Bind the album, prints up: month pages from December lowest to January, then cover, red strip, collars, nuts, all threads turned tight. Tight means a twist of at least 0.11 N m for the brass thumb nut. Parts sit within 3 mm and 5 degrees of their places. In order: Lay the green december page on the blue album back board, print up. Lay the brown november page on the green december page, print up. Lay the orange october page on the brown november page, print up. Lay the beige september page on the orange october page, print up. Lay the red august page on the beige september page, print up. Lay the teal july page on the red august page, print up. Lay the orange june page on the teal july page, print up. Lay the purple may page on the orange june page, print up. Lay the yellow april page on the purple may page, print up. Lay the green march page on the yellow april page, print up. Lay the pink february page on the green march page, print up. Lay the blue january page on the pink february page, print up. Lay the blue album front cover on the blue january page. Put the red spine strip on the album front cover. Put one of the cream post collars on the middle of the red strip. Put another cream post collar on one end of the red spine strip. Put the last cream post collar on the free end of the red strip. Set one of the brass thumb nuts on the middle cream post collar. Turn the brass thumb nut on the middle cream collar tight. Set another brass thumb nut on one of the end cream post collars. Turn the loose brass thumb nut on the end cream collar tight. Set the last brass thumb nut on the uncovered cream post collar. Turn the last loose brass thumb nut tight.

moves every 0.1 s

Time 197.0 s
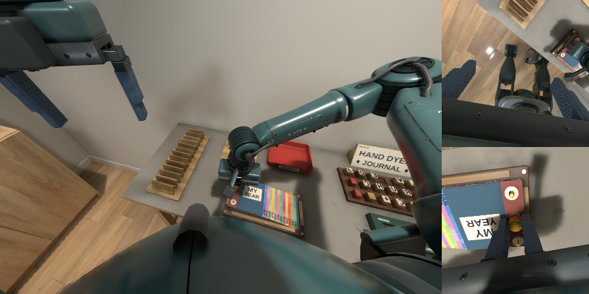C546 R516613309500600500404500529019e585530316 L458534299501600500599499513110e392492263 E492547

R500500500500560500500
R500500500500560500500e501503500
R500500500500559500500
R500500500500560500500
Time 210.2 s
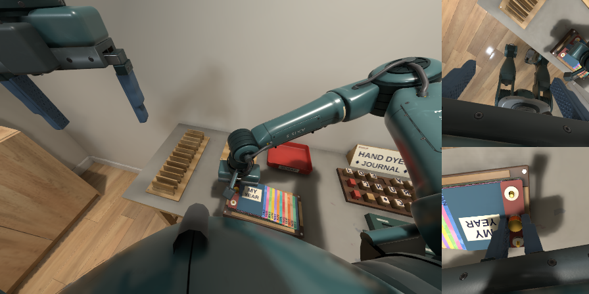C546 R516614309500600500404500528019e584530316 L458535299501600500599499513110e392492263 E492547

R500500500500560500500
R500500500500560500500
R500500500500560500500e502504500
R500500500500560500500
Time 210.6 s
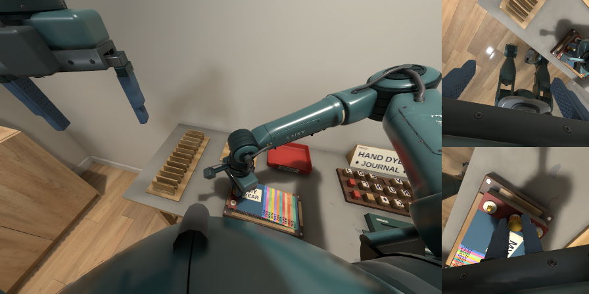C546 R516615309500600500462500593019e585533316 L458536299501600500599499513110e391492263 E492547

R499500500500560500500
R499500500500560500500e503505499
R499500500500561500500
R499500500500560500500
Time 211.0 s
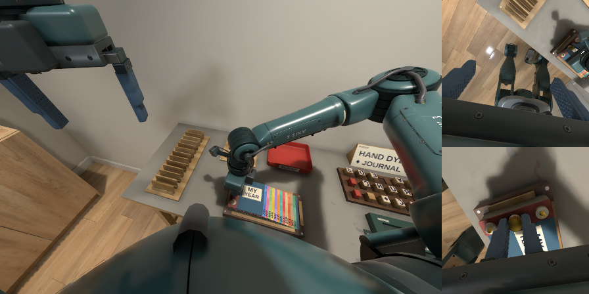C546 R516613309500600499550500587019e586534316 L458534299501600500599499513110e392492263 E492547

R499500500501560500500
R499500500501560500500e502505500
R499500500500560501500
R499500500500560500500e502503500
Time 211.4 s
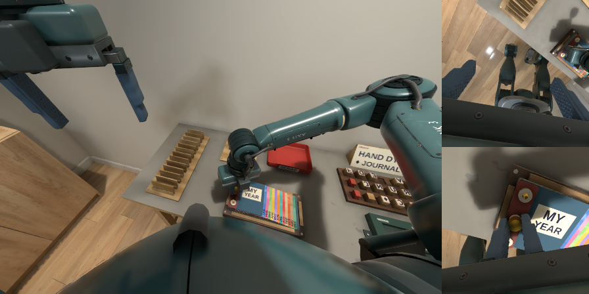C546 R516614309500600500599500516019e587537315 L458534299501600500599499513110e392492263 E492547

R500500500500560500500
R499500500500561500500
R499500500500561500500
R499500500500560500500e503507499
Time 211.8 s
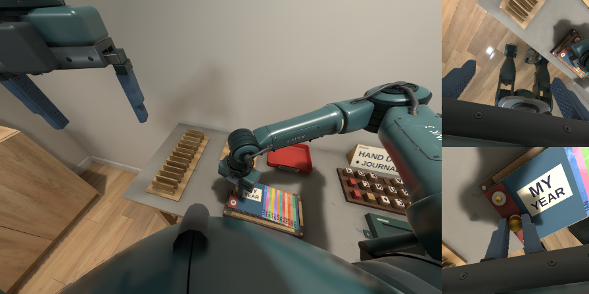C546 R516614309500600500574500432019e588540315 L458534299501600500599499513110e392492263 E492547

R500500500500556500500
R500500500500536500500
hold
R500500500500502500500
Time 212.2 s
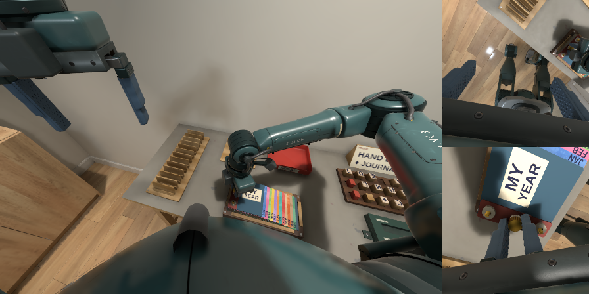C546 R516615309500600500528500404019e588543315 L458535299501600500599499513110e391492263 E492547

hold
R500500500500500500510
R500500500500500500508
hold
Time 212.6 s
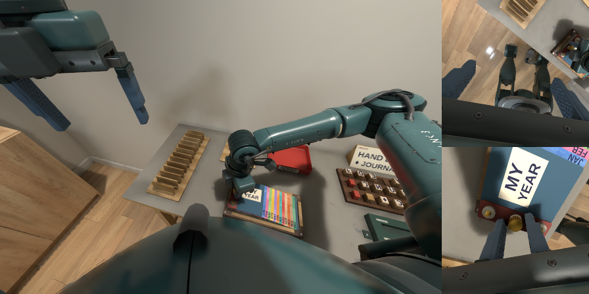C546 R516615309500600500528500404028e589543315 L458535299501600500599499513110e391492263 E492547

hold
R500500500500496500500
R500500500500476500500e499495501
R500500500500454500500
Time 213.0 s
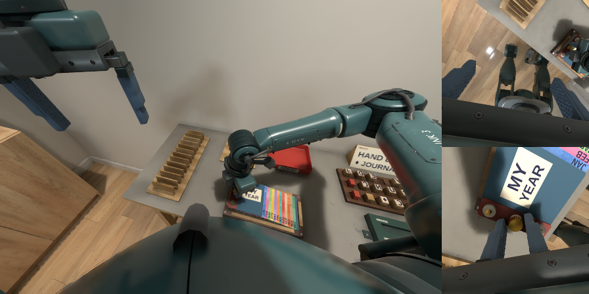C546 R516615309500600500542500409027e588542315 L458535299501600500599499513110e391492263 E492547

R500500500500444500500
R500499500500442500500e499492501
R500500500500442500500
R500500500500442500500e497490502
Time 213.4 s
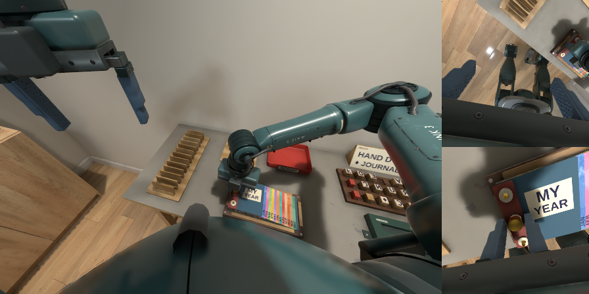C546 R516615309500600500596500472027e588540315 L458535299501600500599499513110e392492263 E492547

R500500500500442500500
R500500500500441500500
R500500500500441500500
R500500500500442500500e497492501
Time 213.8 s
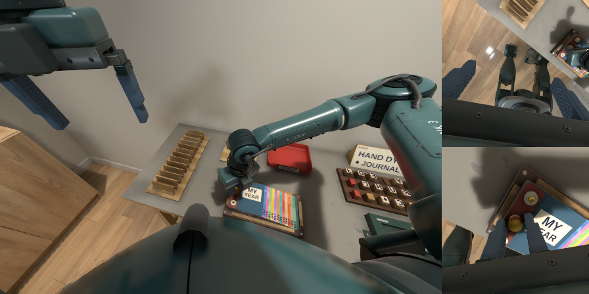C546 R516614309500600500583500556027e587536316 L458535299501600500599499513110e392492263 E492547

R500500500500442500500
R500500500500441500500
R500500500500441500500
R500500500500442500500
